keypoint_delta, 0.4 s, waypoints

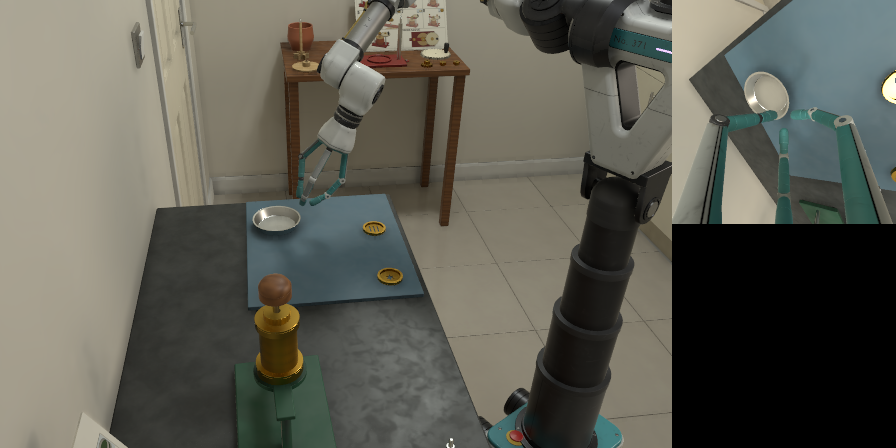R -66 734 1275, -44 90 -8, 65 25 -72, 24, tips 0 -18 199, 16 9 200, -16 9 199. Base. Camera 831, 0 53 85, 100 0 0

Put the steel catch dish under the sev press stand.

R499528530495497506495498494t500500500i500500500m500500500 B500500500
